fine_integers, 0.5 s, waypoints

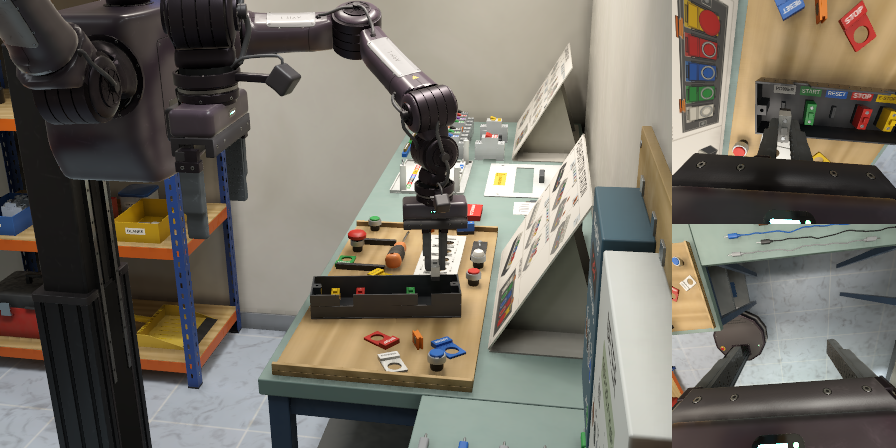R 380 -482 403, 0 0 -100, 0 -100 0, 110. L 539 104 95, 1 0 -100, -98 -18 -1, 14. Base. Camera 725 -1306 711, -24 91 -35, 97 24 -4
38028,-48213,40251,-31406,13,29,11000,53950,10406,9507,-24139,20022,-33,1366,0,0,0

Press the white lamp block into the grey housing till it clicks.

38047,-48259,40228,-31411,15,13,11000,53992,10330,8789,-24129,20018,-50,0,-10,35,3
